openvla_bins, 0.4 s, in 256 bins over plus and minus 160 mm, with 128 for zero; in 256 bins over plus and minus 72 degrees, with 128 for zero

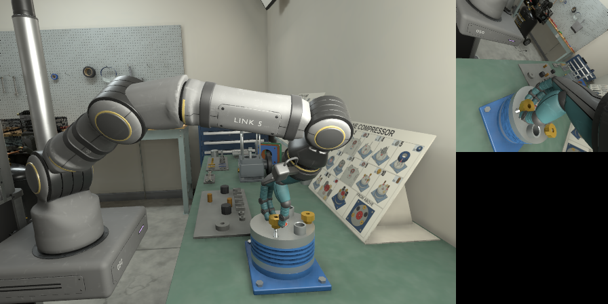R 92 126 513, 4 98 20, -44 -16 88, 21, tips 13 22 105, 21 55 105, 5 55 105. Base. Camera 368, -4 -98 -20

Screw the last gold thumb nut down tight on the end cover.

128 138 130 130 129 128 19 128 128 128 128 128 128 128 128 128 128 128 128
